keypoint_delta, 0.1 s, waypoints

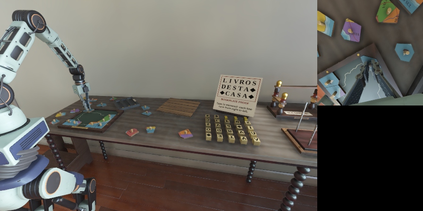R -562 444 1008, -1 100 0, 48 0 88, 11. Base. Camera 488, -3 42 91, 100 7 0

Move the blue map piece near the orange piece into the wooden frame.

R500500500491500483509500517 B500500500
